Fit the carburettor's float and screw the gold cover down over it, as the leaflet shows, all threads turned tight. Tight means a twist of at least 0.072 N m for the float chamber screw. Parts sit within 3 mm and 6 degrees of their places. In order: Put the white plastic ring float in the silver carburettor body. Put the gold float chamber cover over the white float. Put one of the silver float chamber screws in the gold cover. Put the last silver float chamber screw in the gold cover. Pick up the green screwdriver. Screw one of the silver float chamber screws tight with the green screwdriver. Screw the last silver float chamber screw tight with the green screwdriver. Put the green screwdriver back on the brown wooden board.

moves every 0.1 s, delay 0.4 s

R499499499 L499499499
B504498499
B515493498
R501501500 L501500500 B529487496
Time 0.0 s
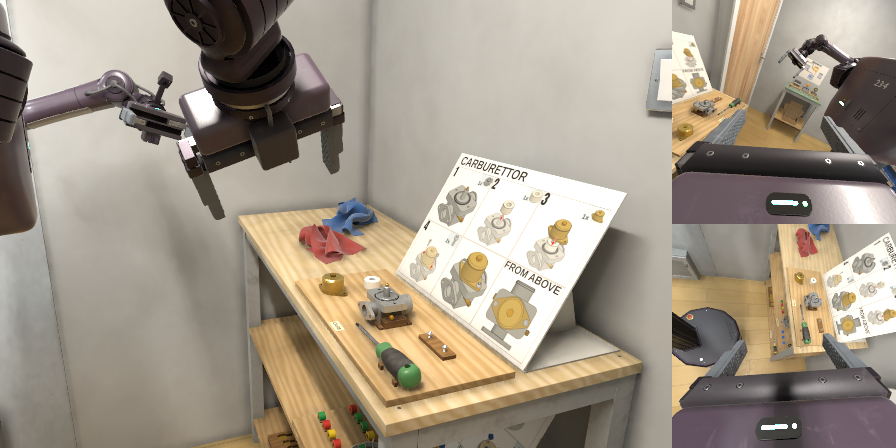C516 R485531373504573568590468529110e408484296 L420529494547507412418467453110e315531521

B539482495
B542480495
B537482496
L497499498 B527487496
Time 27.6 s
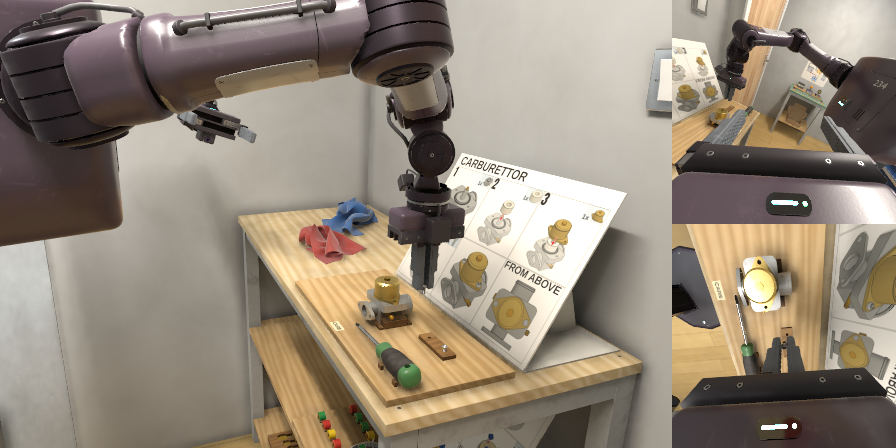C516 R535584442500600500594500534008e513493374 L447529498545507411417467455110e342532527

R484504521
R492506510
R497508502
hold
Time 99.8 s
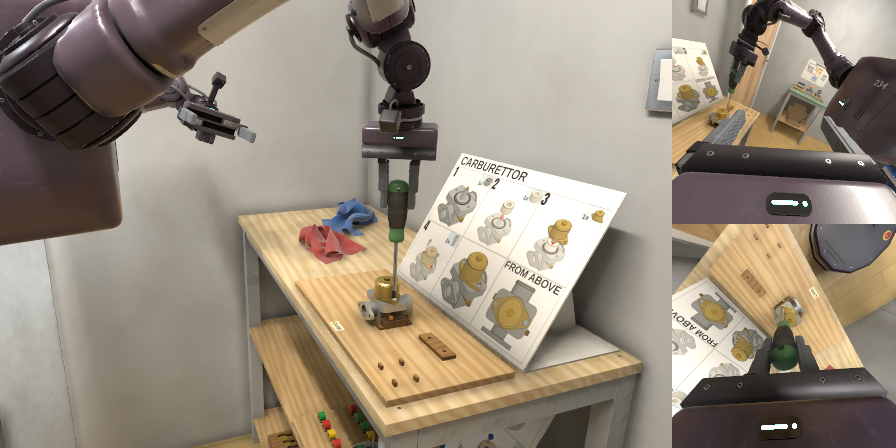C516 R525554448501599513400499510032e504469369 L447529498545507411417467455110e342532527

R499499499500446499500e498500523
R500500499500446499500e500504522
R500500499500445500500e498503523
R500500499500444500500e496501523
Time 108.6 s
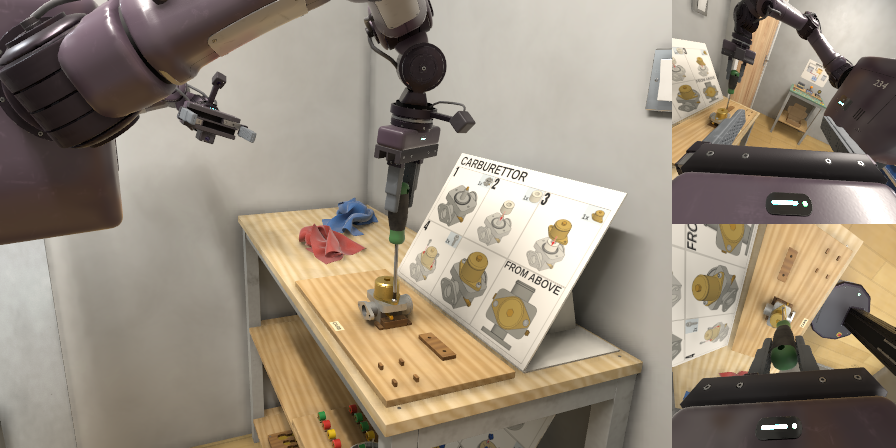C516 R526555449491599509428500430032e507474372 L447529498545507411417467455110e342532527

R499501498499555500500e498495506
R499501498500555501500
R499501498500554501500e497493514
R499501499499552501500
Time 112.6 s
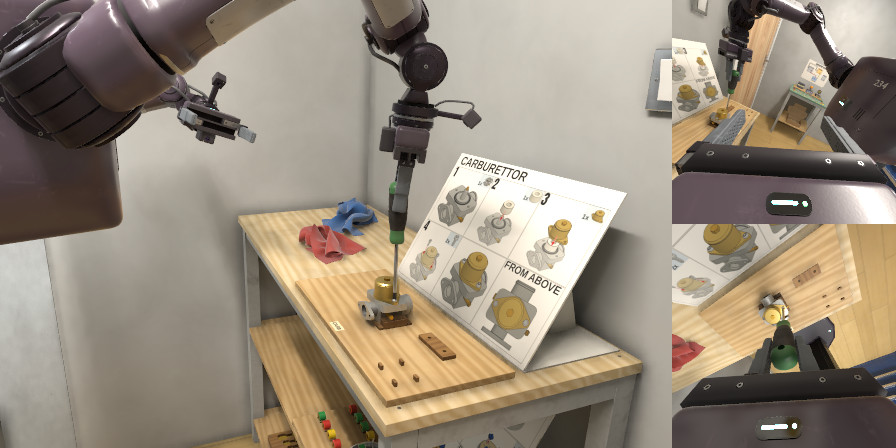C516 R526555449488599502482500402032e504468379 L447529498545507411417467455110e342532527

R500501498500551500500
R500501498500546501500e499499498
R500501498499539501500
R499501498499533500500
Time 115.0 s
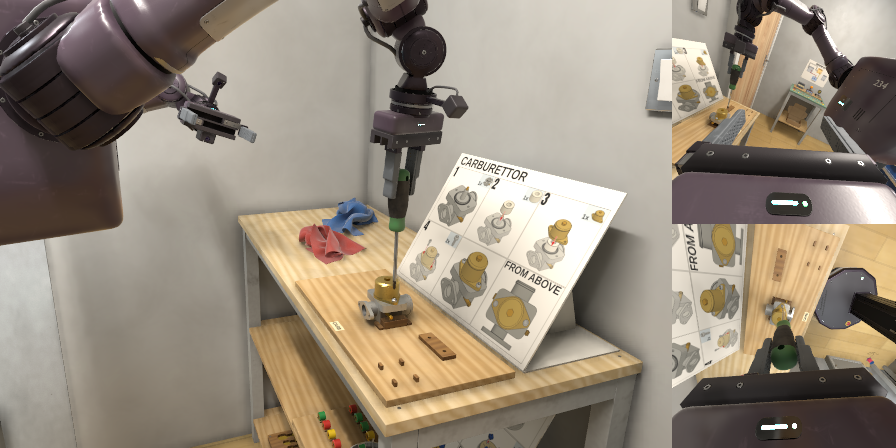C516 R525549448490599508430499429032e503467372 L447529498545507411417467455110e342532527

R499493498500446500500e488491523
R499493499501446500500
R498493497501447500500e489492512
R491495489505450496500e499494483
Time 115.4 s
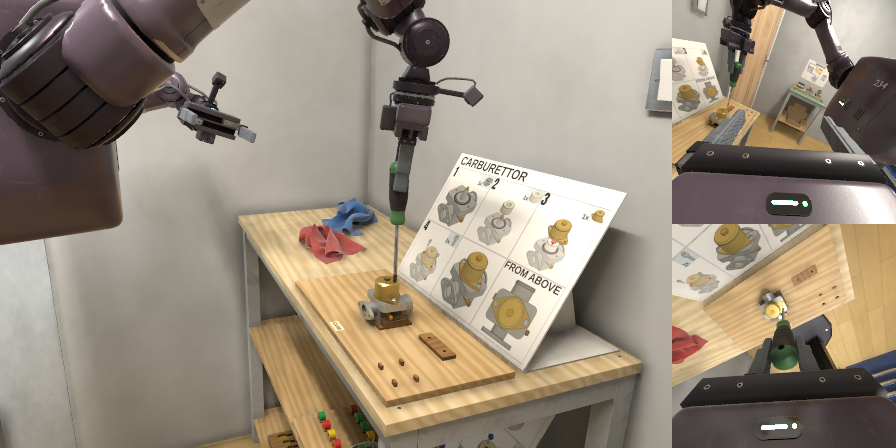C516 R525547449487599499504499400032e498461382 L447529498545507411417467455110e342532527

R483498481511453494500e510500450
R484501473516462494500e514510429
R487504470519471495500e510519422
R487507470520474496500e503527421
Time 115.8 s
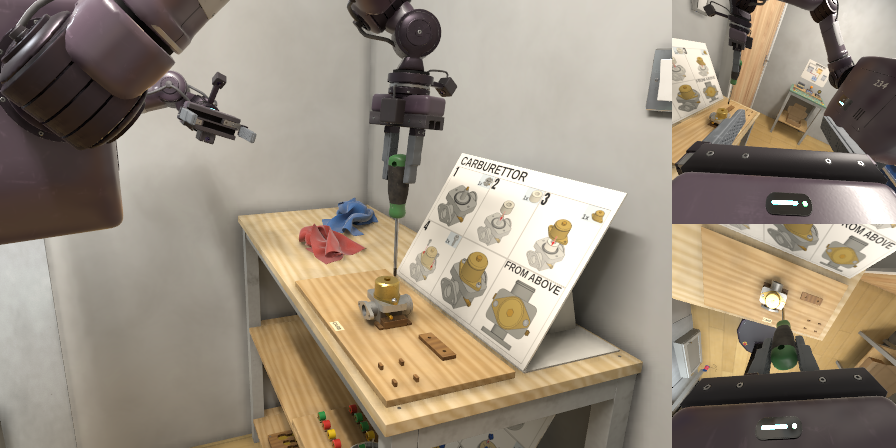C516 R525544448493599491575500434032e493456389 L447529498545507411417467455110e342532527

R491512472521479498500e498539424
R497518473522483500500
R501521473522485502500
R502523475521488502500
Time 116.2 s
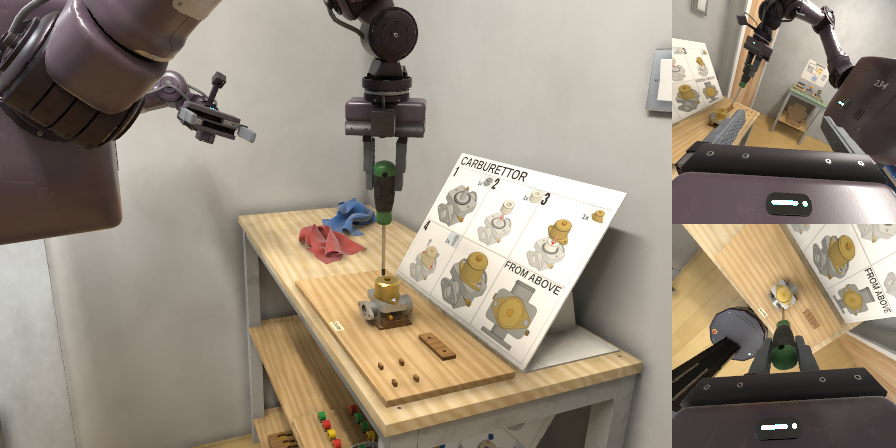C516 R518545437502599516599500484032e497460359 L447529497545507411417467455110e342532527

R503527478521491503500
R503529480521493503500e472571467
R504535480523493505500e471552477
R508544479527492506500e477521485
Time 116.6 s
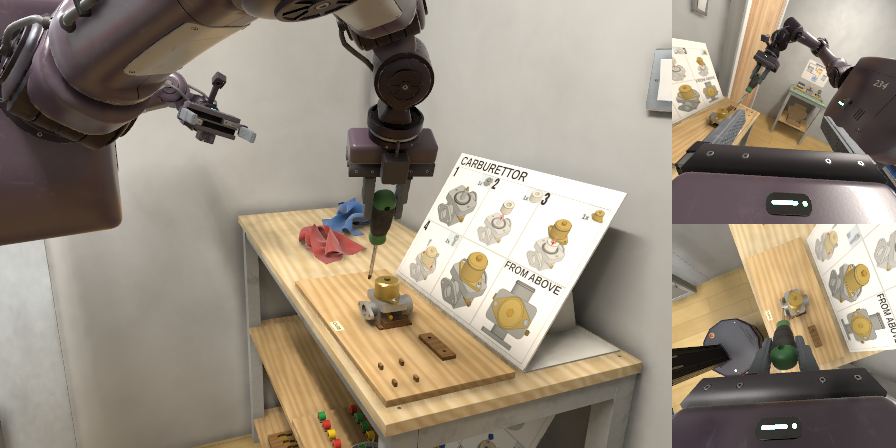C516 R517553425494588547599501510032e493483326 L447529498546507411417467455110e342532527

R509544482527493506500e495498496
R507534488520496504500
R505525494514497503500
R503522496511497503500
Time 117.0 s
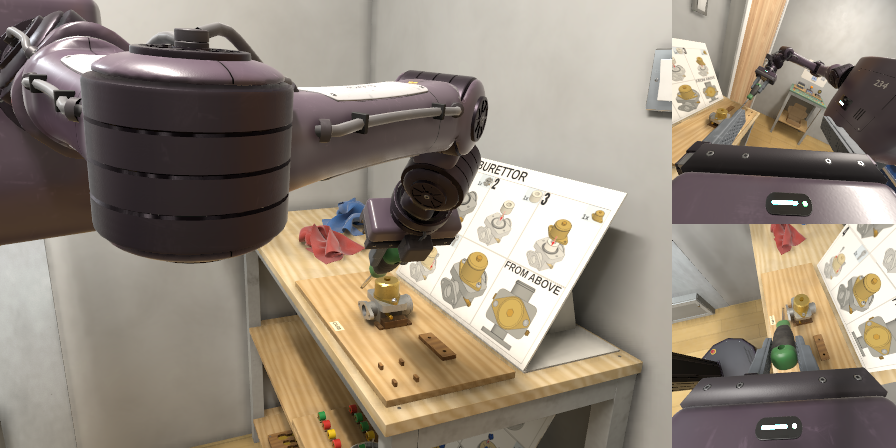C516 R519568417482566573597501522032e482513310 L447529497546507411417467455110e342531527

R502522496511497503500
R501521497510498503500
R500521498508499503500
R500521500508499502500
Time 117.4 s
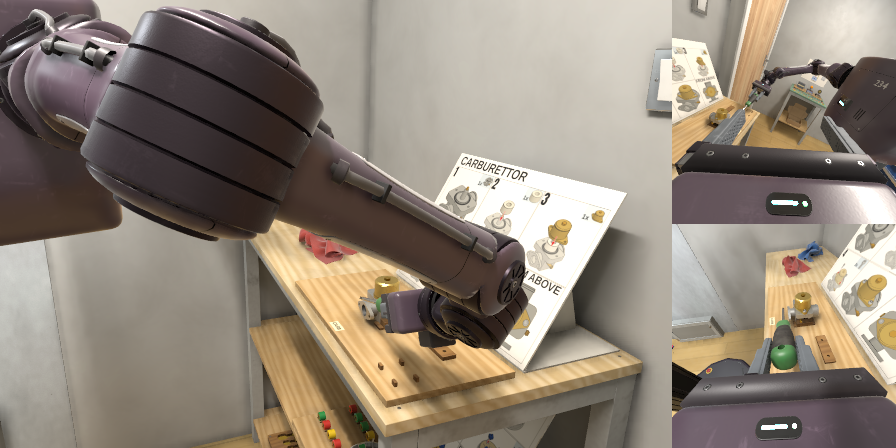C516 R523583412473541587596500529032e483510311 L447529497546507411417467455110e343532527

R499521500507499502500
R498521500505500502500
R498517499
R498512499501500500518
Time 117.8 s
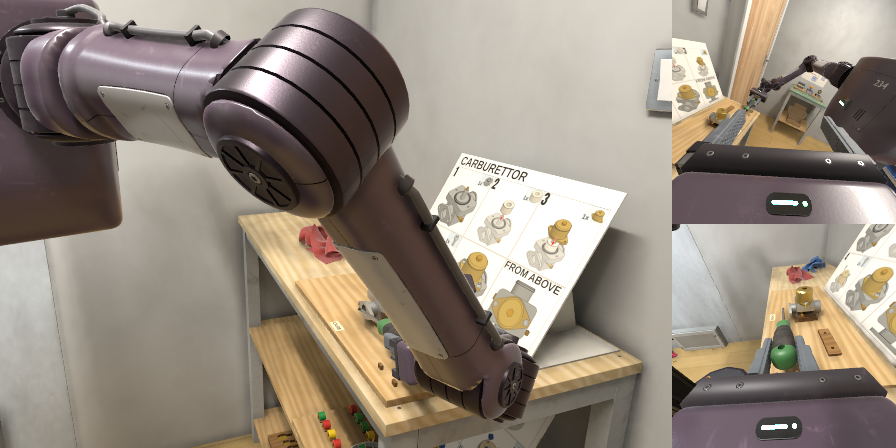C516 R524593411469528591595501533032e495509322 L447529497546507411417467455110e343532527

R498505500501500499500
hold
R499499500
hold
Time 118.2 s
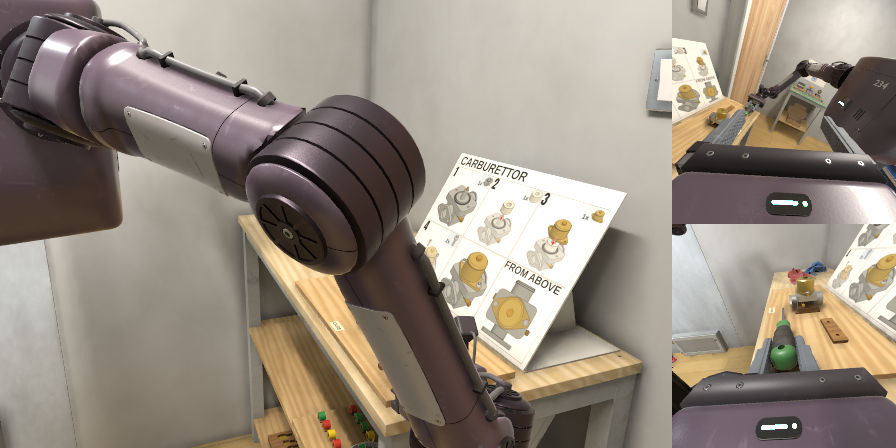C516 R523602411467521592594501533032e499520329 L447529497546507411417467455110e342532527

hold
hold
hold
hold
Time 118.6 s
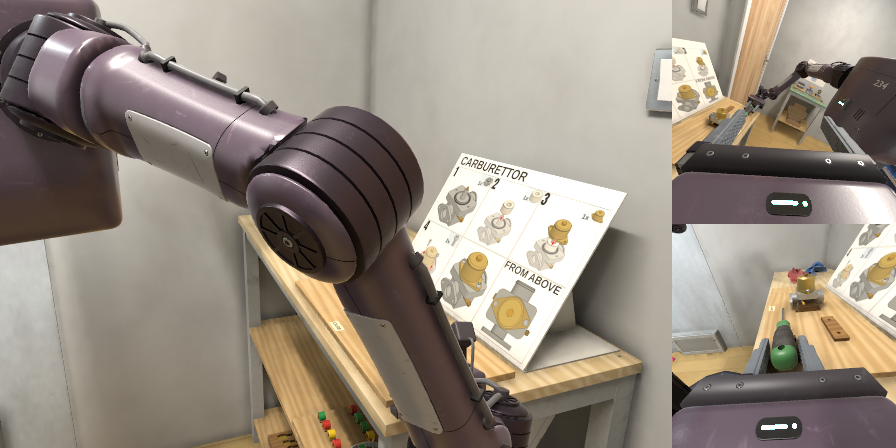C516 R523603411468521592594500533048e499522330 L447529497545507411417467455110e342532527

hold
R499499501
R499499502
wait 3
R500494498
R500488496499500500500
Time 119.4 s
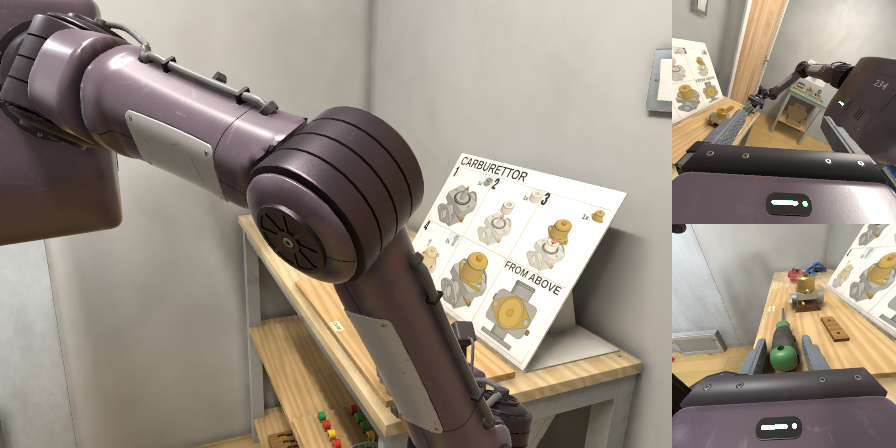C516 R523603411468521592594500533050e499522330 L447529497545507411417467455110e342532527

R501480495497500499500
R503474493494500497500e489469479
R502474493491500497500e481472473
R500478495490500497500
R499481496489500496500
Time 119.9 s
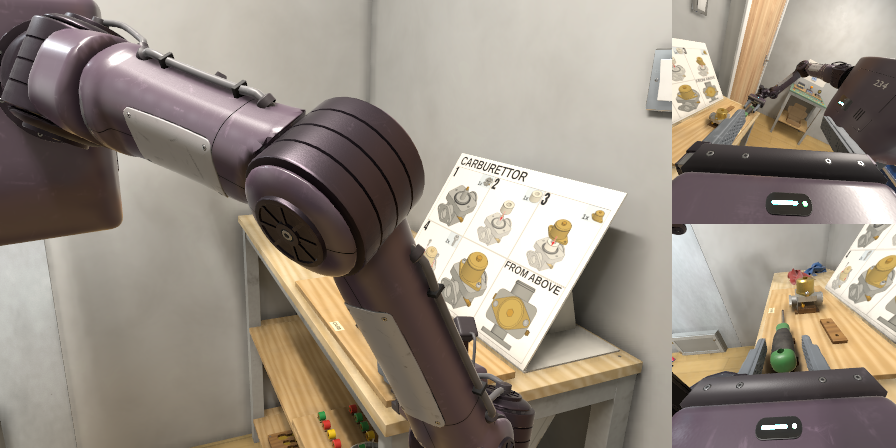C516 R524602411468521592594500533050e499520329 L447529497545507411417467455110e342532527

R500481496489499496500
R500480495489499497500
R500482495489499497500
R500487496492499497500
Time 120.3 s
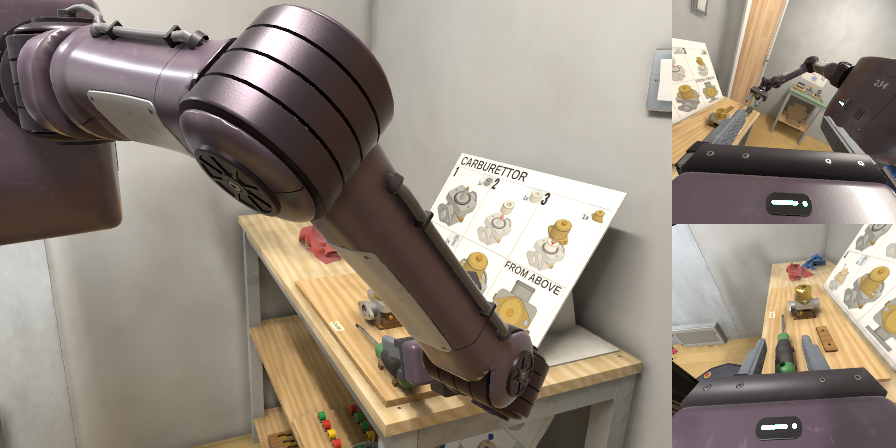C516 R525591408469531590595500533050e491509318 L447529497545507411417467455110e342532527

R500491497495500498500
hold
hold
hold
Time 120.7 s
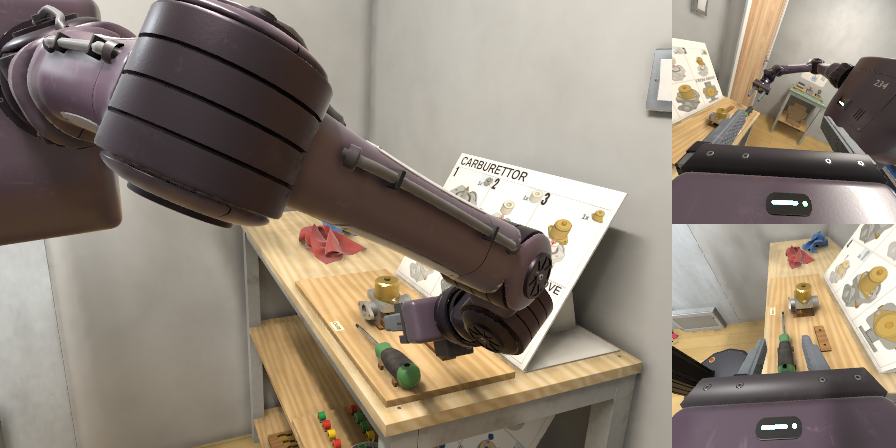C516 R525582406471549582594500533050e484509312 L447529497545507411417467455110e343532527

hold
hold
hold
hold
